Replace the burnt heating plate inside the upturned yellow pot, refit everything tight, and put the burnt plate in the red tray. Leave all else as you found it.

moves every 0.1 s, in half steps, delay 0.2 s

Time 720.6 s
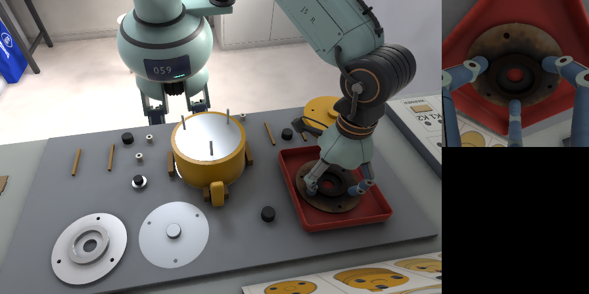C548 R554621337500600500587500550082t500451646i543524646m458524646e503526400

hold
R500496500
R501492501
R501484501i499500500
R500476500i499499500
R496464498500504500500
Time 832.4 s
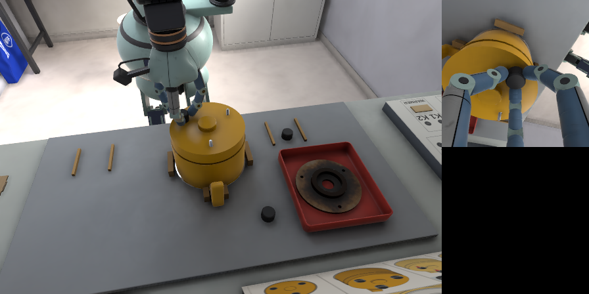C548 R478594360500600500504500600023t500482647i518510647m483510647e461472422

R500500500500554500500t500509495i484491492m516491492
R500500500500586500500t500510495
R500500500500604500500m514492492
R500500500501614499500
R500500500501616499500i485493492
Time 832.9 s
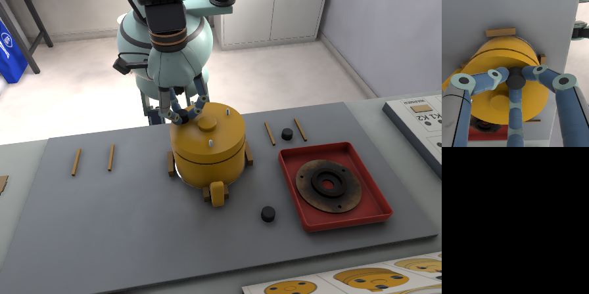C548 R478594360500600500568500573019t500482646i516508647m486508647e461472422

R500498500500616500500m513492493
R500498500500616500500
R500500500501616499500
R500500500501618499500
R501498501500616500500
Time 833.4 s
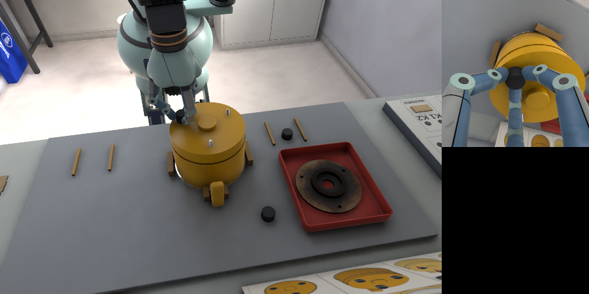C548 R478594360500600500596500471019t500482646i516508647m485508647e461472422

R501498501500616500500
R501500501499618499500
R500498500499616499500
R501498499500618497500
R501500499500616497500
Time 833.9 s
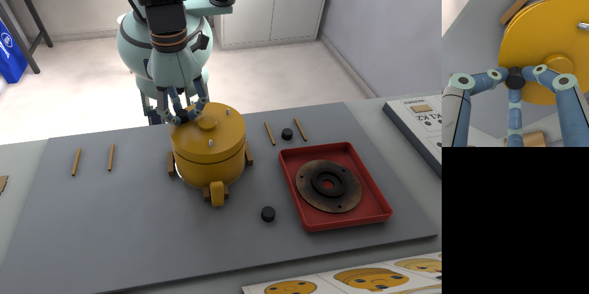C548 R478594360500600500527500404019t500482646i516508646m485508647e461472422

R501498499500618500500
R501498499500618500500
R501500499499616499500
R501500499499616499500
R501498499499616499500
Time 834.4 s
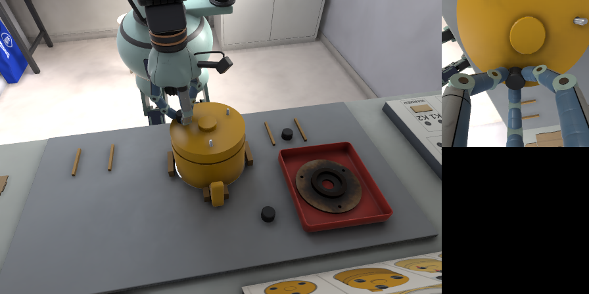C548 R478594360500600500425500434019t500482646i516509646m485508647e461472422

R501498499500616500500i486492493m514494493
R501498499500616500500
R500498497499618499500
R500498497499614499500
R500498497499610499500
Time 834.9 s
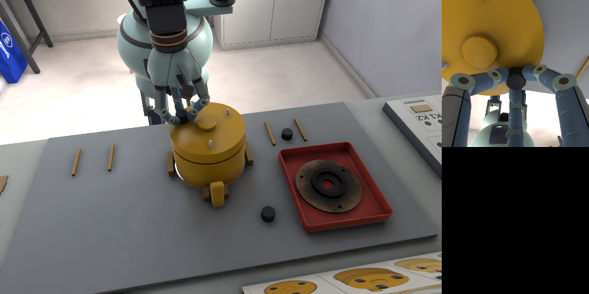C548 R478594360500600500412500548020t500482646i516509647m486509647e461472422

R500500500500596500500
R500498500500558500500
R500498500500520500500
hold
hold
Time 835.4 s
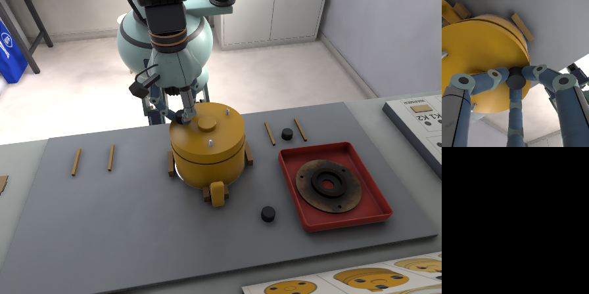C548 R478594360500600500452500588019t500482646i517508647m486509647e461472422

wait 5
Rt500505498i492496497m506496497
R500498500500498500500t500501500i499500500m501500500
R500498500500494500500t500498500i502501500m498501500
R500498500500484500500t500496500i503502500m497502500
R500498500500452500500i503501499
R500500500500416500500m498501500
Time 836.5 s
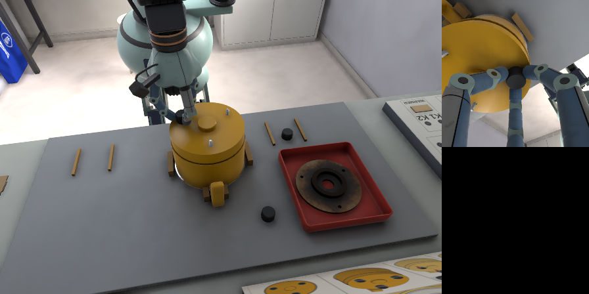C548 R478594360500600500446500584025t500480646i519510647m483510647e461472422

R500500500499396501500i501501500m497502500
R500500500499386501500
R500500500500384500500t500499500i500501500m498501500
R500500500501382501500
R500500500501382501500
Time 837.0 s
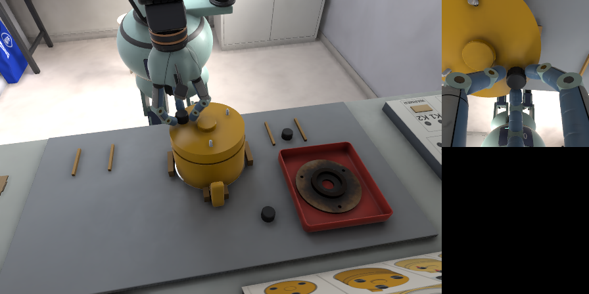C548 R478594360500600500400500504030t500477646i521511647m480512647e461472422

R500500500500382500500
R500500500500382500500
R499500501500382500500
R500500500500384500500
R500500500500384500500
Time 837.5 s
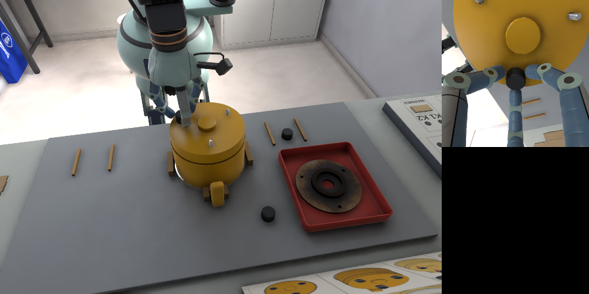C548 R478594360500600500453500412031t500477646i520511647m480512647e461472422

R500500500499382501500
R500500500499382501500
R500498500501382501500
R499500499501384501500
R499500499500382500500
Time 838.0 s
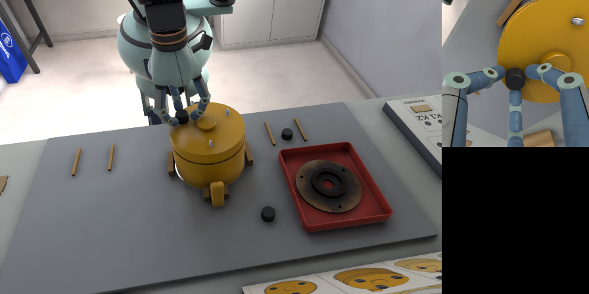C548 R478594360500600500568500427031t500477646i520511647m480512647e461472422

R500500500500384500500
R501500501499382501500
R501500501499382501500
R500500500499384501500
R499500499501384501500
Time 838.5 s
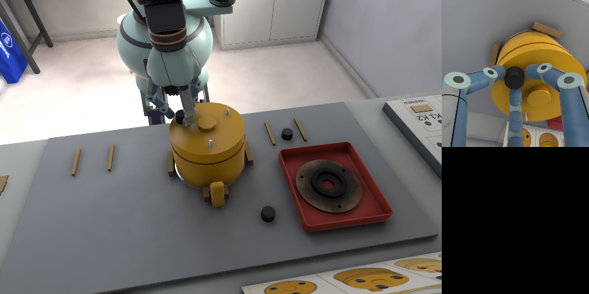C548 R478594360500600500598500518031t500477646i520511647m480512647e461472422

R500500500501384501500
R500500500500384500500
R500500500499390501500
R500500500499406501500
R500500500500442500500
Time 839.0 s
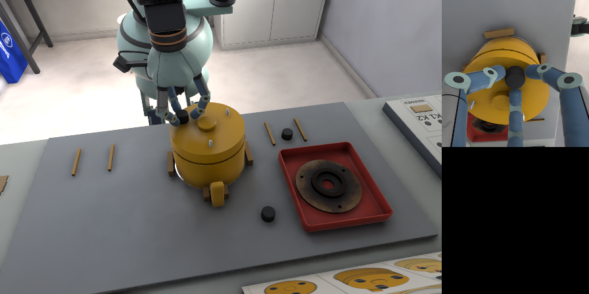C548 R478594360500600500520500598031t500477646i520511647m480512647e461472422

R500500500500480500500
hold
hold
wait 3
R500502500
hold
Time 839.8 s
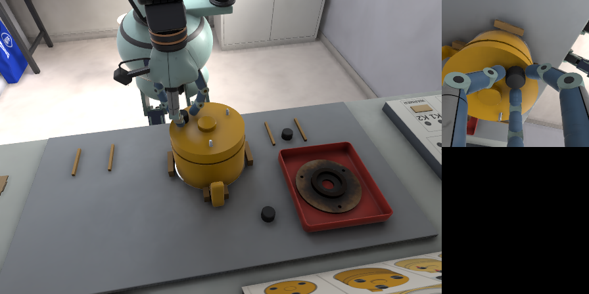C548 R478594360500600500504500600031t500477646i520511647m480512647e461472422

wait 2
Rt500504501i495498500m505497500
R500500500500502500500
Rt500505500i495497500m505497500
R500500500500504500500t500506500i495497500m505497500
R500500500500512500500t500503498i497498498m504498498
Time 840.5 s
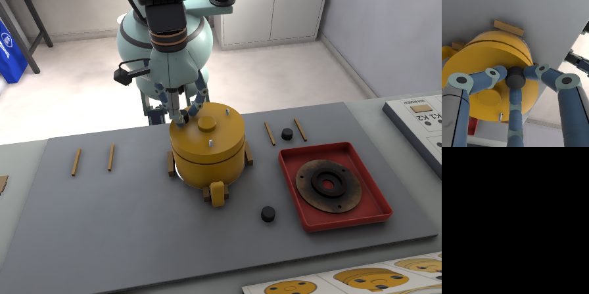C548 R478594360500600500504500600024t500480647i517510647m483510647e461472422

R500500500500524500500t500507496i491495495m509495495
R500502500500554500500t500511494i486493492m513491492
R500500500500584500500t500512495i485493492m514491492
R500498500500600497500
R500498500500608497500
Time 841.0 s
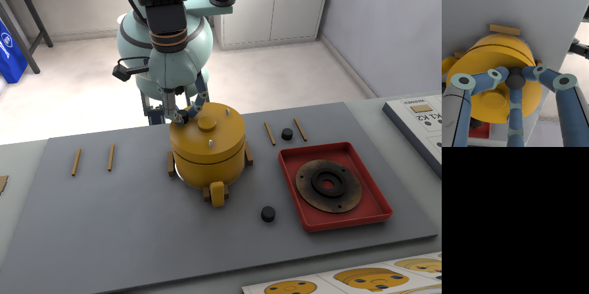C548 R478595360500600500536500593020t500482646i516509646m485509647e461472422

R500498500500614500500t500511495
R501498501500616500500
R501498501501616499500
R500498500501614499500
R500498500500612500500
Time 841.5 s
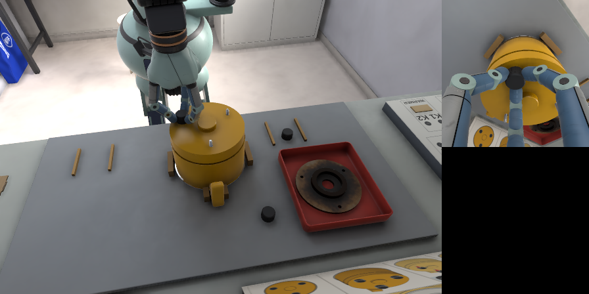C548 R478595360500600500599500515020t500482646i516509646m485509647e461472422

R501498501500614500500
R501498501501614499500
R500498500501614499500
R501498499500614500500
R503498500499614499500m513490493
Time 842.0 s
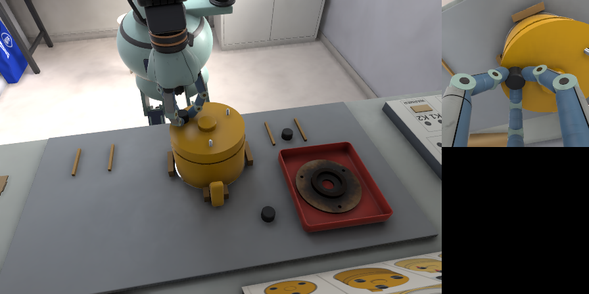C548 R478595360500600500550500413020t500482646i516509646m485509647e461472422

R503498500499616499500
R501500499500614497500
R501500499500614497500i485495493
R501498499500614500500
R503498497500616500500m511489492
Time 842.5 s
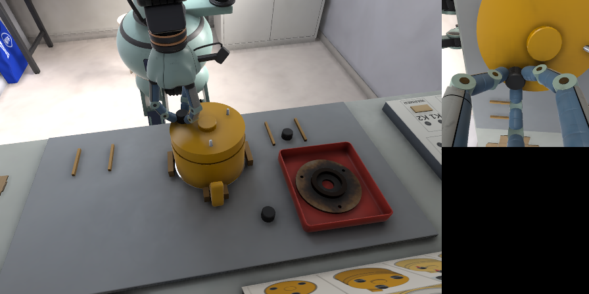C548 R477595360500600500457500410020t500482646i517508646m486510647e461472422

R501502499500464500500i482497492m509488493
R499502499
hold
Ri486494493m515492492
hold
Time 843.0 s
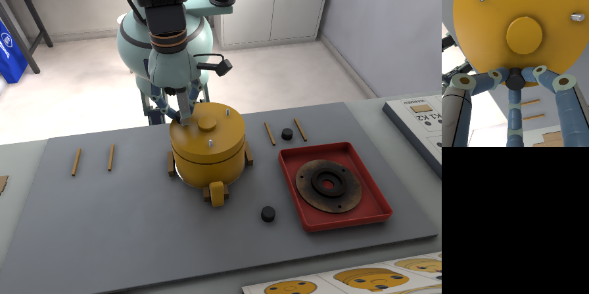C548 R478595360500600500441500419020t500482646i514510646m483507647e461472422

Rt500506497i492496496m510495495
Rt500501499i498499499m501499499
R499500501500496500500t500498500i501501500m498500500
R499500501500492500500t500497500i503502500m497501500
R499498501500480500500t500496500i503502500m496502500
R500498500499452499500
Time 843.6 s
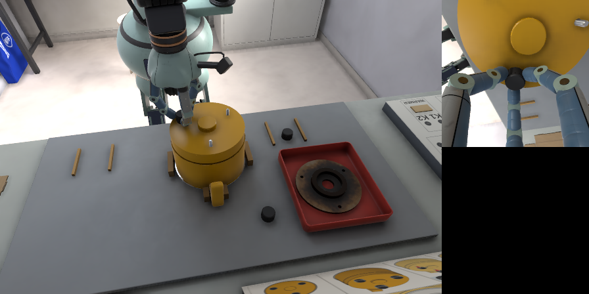C548 R478595360500600500444500417024t500480646i517511647m481508647e461472422

R500500500499444499500t500499500
R500500500500468500500i501500500m500501500
Rt500499500i502500500m501502500
R501500499500498500500t500499500
R500500500
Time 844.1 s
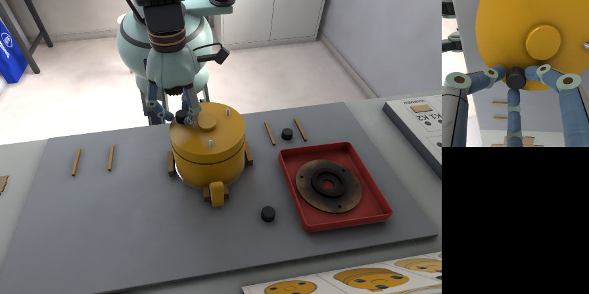C548 R478594360500600500473500404030t500477646i519512647m479511647e461472422

hold
Rt500505500i496497500m505498500
R500500500500502500500
Rt500505500i496497500m505497500
R500500500500504500500t500505500i499500500m505497500
R500500500500506500500t500501500i498499499m502499499
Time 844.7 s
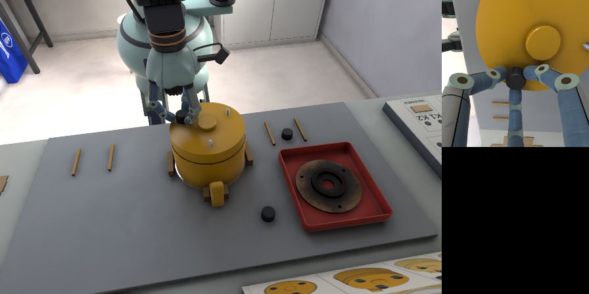C548 R478594360500600500472500404023t500481647i518510647m483510647e461472422

R500502500500512500500t500504497i492496496m506496496
R500502500500526500500t500507496i488493494m510494494
R500500500500546500500
R500500500500556500500i489495495
R500500500500556500500i488497495m507493496
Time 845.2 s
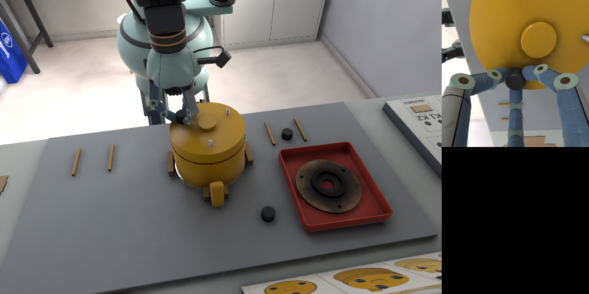C548 R477595360500600500452500412020t500482646i518508646m486510646e461472422

R500498500500546500500t500508497i486498495m507490495
R500498500500530500500t500509496i485498494m507487494
R500500500500492500500t500510496i484499494m507486494
Ri483500493m506485494
Rm506485494
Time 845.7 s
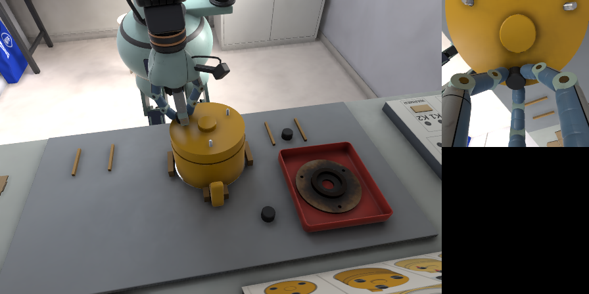C548 R477595360500600500430500429020t500482646i518506646m488512646e461472422

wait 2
Rt500507497i489498496m506490496
Rt500502499i497500499m501497499
Rt500499500i501501500m499501500
Rt500497500i502502500m497501500
Rt500495500i504503500m494502500
Rt500494500i504505500m492501500
Rt500496500i502504500m494500500
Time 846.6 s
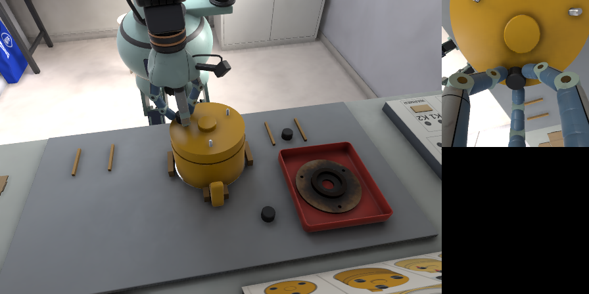C548 R477595360500600500432500427027t500479646i520508646m484513646e461472422

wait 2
Ri500501500
R500498500
R500492500
R500486500
R500476500
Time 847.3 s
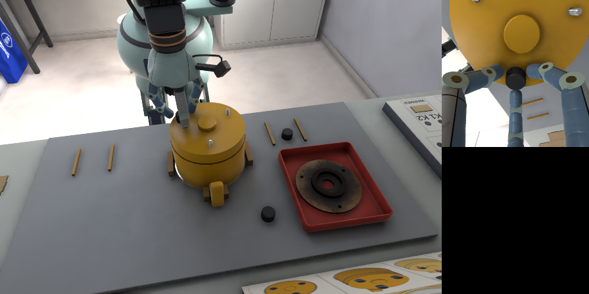C548 R477594360500600500432500427035t500475646i522512646m478513646e461472422

R504470496500496500500
R519470482500480500500
R537474466500460500500
R553484448500442500500
R566494436500430500500
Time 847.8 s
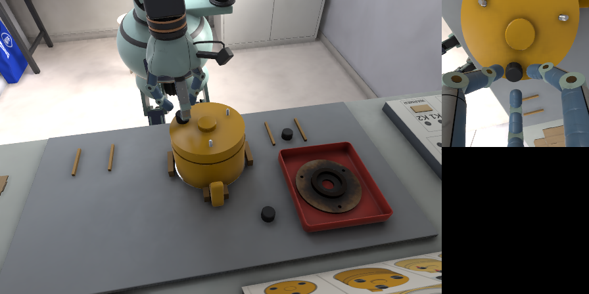C548 R480587358500600500440500420035t500475646i522513646m478513646e462471424

R573504429500426500500
R575512425500426500500
R576522426500426500500
R573532429497426500500
R569542433497426500500
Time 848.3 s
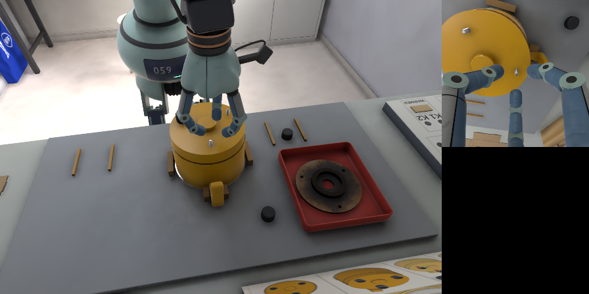C548 R501588337500600501510501401035t500475646i522513646m478513646e472486409

R563554439499426499500
R554568447499426499500
R545576455499426499500
R531574469499426499500
R516566482497428500500
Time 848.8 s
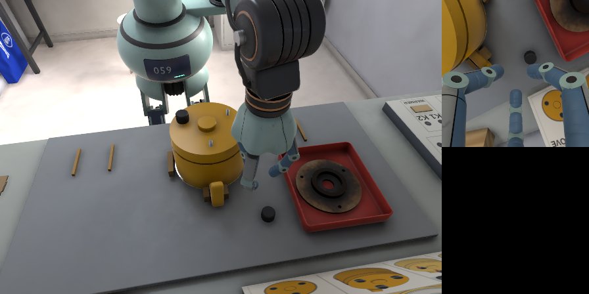C548 R517602323500600501568501426035t500475646i522513646m478513646e483511395

R506550492496440498500
R503536497499454499500
R500518500500476500500
hold
hold
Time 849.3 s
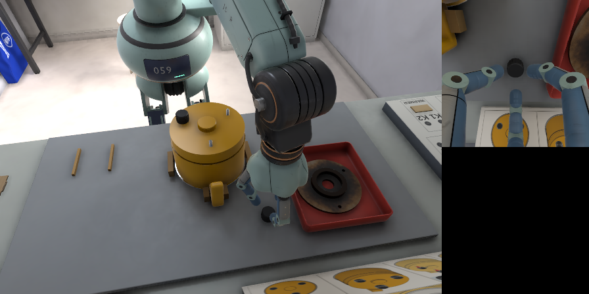C548 R520617320500600501597500474035t500475646i522513646m478513646e485521392

R499502501
R497510500
R499516499
R500520500
R500522500
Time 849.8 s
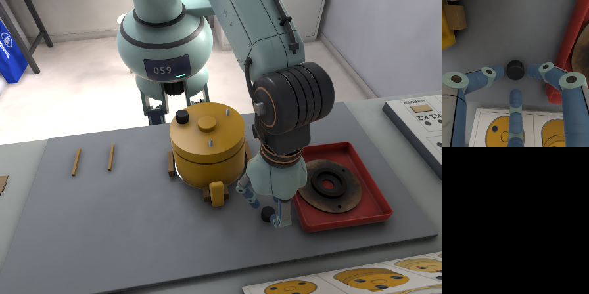C548 R520618320500600500597500474035t500475646i522513646m478513646e485521392

R500518500
R500512500
R500506500
hold
hold
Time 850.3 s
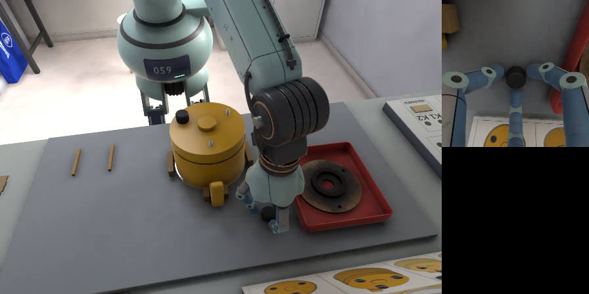C548 R520622320500600500597500474035t500475646i522513646m478513646e486524391

Rt500504500i496498500m503498500
hold
Rt500504500i496498500m503498500
Rt500504500i496498500m503498500
Rt500504500i496498500m503498500
Rt500504500i496498500m503498500
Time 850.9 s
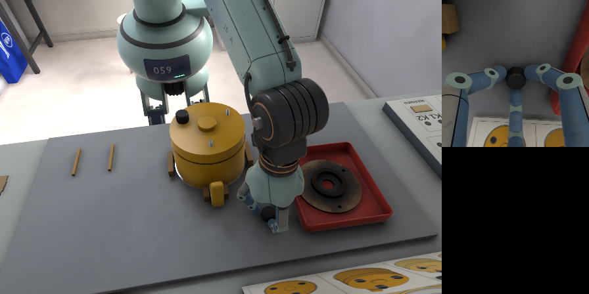C548 R520622320500600500597500474026t500480646i518510647m482511646e486524391

Rt500501500i499499499m500499500
R500502500t500504498i494496497m505497498
Rt500508496i489494494m510494495
Rt500510495i486492493m513492493
R500498500
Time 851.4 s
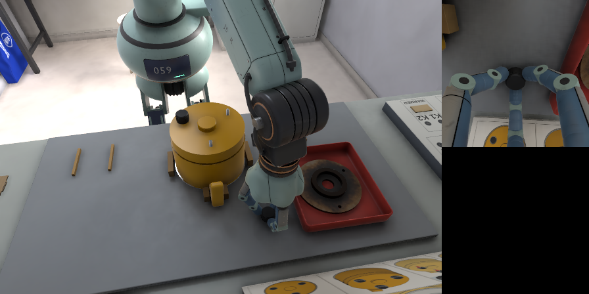C548 R520623320500600500597500474021t500482646i516509646m483510646e486524391

R500492500i488493494
R499486501499496499500
R497474503499480499500
R496462504500458500500
R488452511500438503500
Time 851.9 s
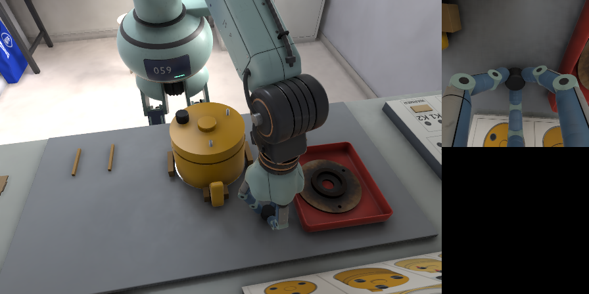C548 R520618320501600500599499485020t500483646i515509646m484510646e485520392

R478440518499426501500
R466432529500420500500
R456430538501418501500
R450434544501418501500
R449440545501418501500
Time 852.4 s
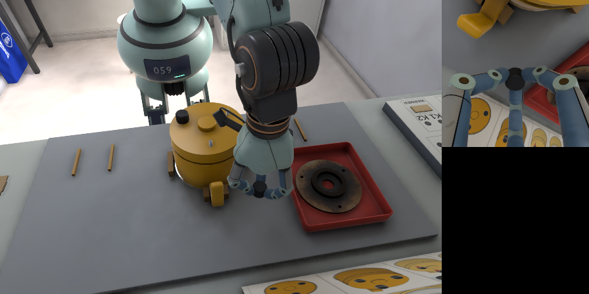C548 R513603326500600499588500548020t500483646i515509646m484510646e480503398

R446446548500418503500
R445452549500418503500
R450462544501418501500
R458474537501420501500
R469492526501432501500
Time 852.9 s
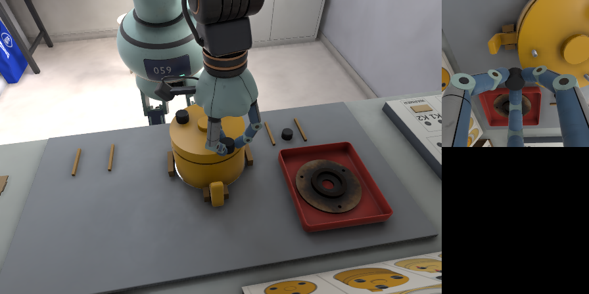C548 R497588339501600499521501598020t500483646i515509646m484510646e470484410

R478504518501446501500
R490504507501472501500
hold
R500500500500498500500i489492494
hold
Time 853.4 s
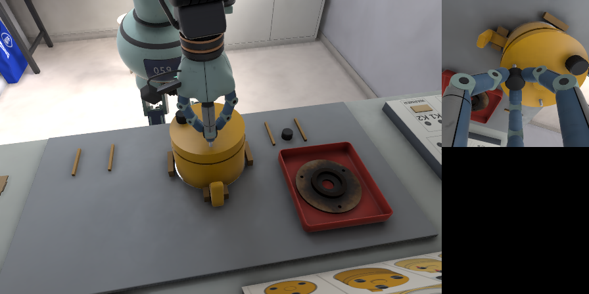C548 R493588343500600500489500599020t500483646i515509646m484510646e468480413

hold
hold
R501500499
R502502496
R502504496
R500508497
